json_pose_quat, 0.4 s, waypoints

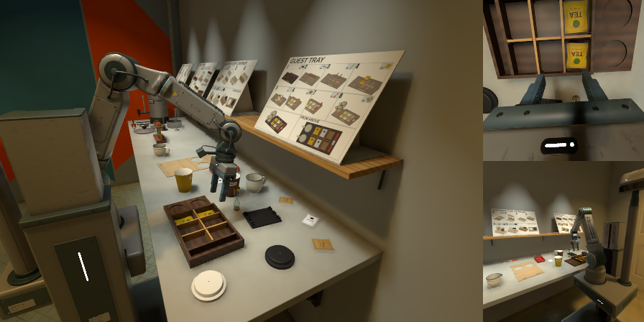R -89 -392 864, -2 22 -98, 100 8 0, 61. Base. Camera -744 -148 1264, 83 -42 -37, -45 -89 2
{"arm": {"position": [-0.089, -0.392, 0.864], "rotation": [0.080, -0.673, -0.732, -0.074], "gripper": 0.061}, "base": [0.000, 0.000, 0.000]}

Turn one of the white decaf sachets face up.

{"arm": {"position": [0.011, -0.407, 0.882], "rotation": [0.046, -0.678, -0.732, -0.042]}}
